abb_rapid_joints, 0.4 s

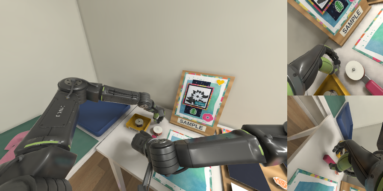R joints 100 0 -102 119 -134 61 -141, 333 160 59, 49 -3 -87, 6 100 0, 42, tips 15 18 125, 24 75 126, 6 75 125, -10 41 66, -21 39 59. L joints 107 46 -119 102 72 -41 44, 547 173 36, 1 0 -100, -92 40 -1, 18, tips 15 -30 124, 23 -63 125, 6 -64 125, -9 -41 57, -21 -41 52. Torso joints 302. Base. Camera 102 44 494, 76 40 -51, 47 -88 0
T_ROB_R: MoveAbsJ [100.0,0.4,-101.5,118.9,-134.1,61.1,-140.5], vmax, fine, tool0;
T_ROB_R: g_MoveTo 42.3;
T_ROB_R: Set_thumb [15.3,18.0,124.5];
T_ROB_R: Set_index [23.9,75.2,125.5];
T_ROB_R: Set_middle [6.2,75.4,125.1];
T_ROB_R: Set_ring [-10.0,40.7,65.8];
T_ROB_R: Set_little [-21.2,39.4,59.4];
T_ROB_L: MoveAbsJ [107.0,46.1,-118.5,102.5,71.8,-41.0,44.0], vmax, fine, tool0;
T_ROB_L: g_MoveTo 18.5;
T_ROB_L: Set_thumb [15.5,-30.0,124.3];
T_ROB_L: Set_index [23.4,-63.2,125.0];
T_ROB_L: Set_middle [6.1,-63.8,125.4];
T_ROB_L: Set_ring [-9.5,-40.8,57.3];
T_ROB_L: Set_little [-21.4,-40.5,51.9];
Set_torso [301.8];
Set_base [0.0,0.0,0.0];

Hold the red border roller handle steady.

T_ROB_R: MoveAbsJ [100.0,0.5,-101.5,119.0,-134.2,61.0,-140.5], vmax, fine, tool0;
T_ROB_R: g_MoveTo 42.8;
T_ROB_R: Set_thumb [14.6,17.7,124.7];
T_ROB_R: Set_index [23.9,76.0,125.7];
T_ROB_R: Set_ring [-10.0,40.6,65.3];
T_ROB_R: Set_little [-20.9,39.4,59.3];
T_ROB_L: MoveAbsJ [111.9,42.1,-117.1,109.6,63.6,-60.4,77.3], vmax, fine, tool0;
T_ROB_L: g_MoveTo 3.5;
T_ROB_L: Set_thumb [15.7,-40.9,121.4];
T_ROB_L: Set_index [22.9,-58.5,124.3];
T_ROB_L: Set_middle [6.0,-57.7,123.3];
T_ROB_L: Set_ring [-10.1,-42.3,55.9];
T_ROB_L: Set_little [-21.4,-41.7,51.0];
Set_base [-0.2,-0.1,0.0];
